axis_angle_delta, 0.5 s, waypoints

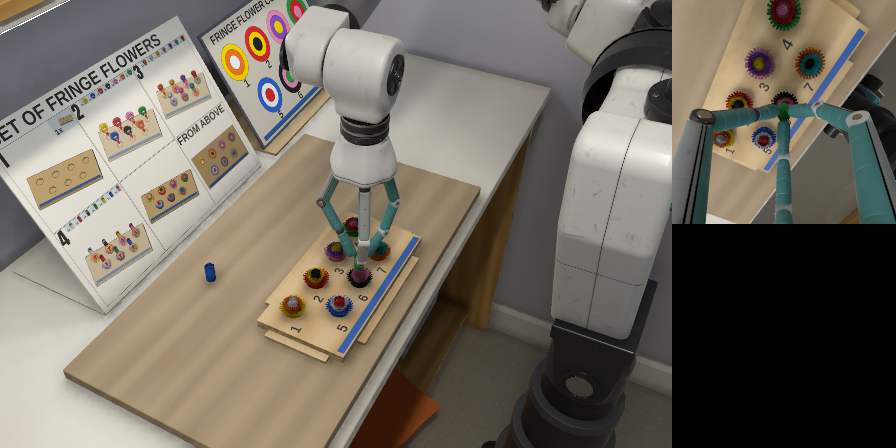R 334 4 91, 0 0 -100, -100 -4 0, 11, tips 0 -13 199, 10 6 199, -10 5 200. Base. Camera 10 626 756, 38 -65 -66, -86 -51 0

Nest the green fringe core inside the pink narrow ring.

position: -0.3 -0.1 -1.4; rotation: 0.01 0.99 0.16 0.2; gripper: 0.0; thumb: 0.0 0.4 -0.1; index: -0.4 -0.4 -0.2; middle: 0.5 -0.3 -0.2
base: 0.0 0.0 0.0
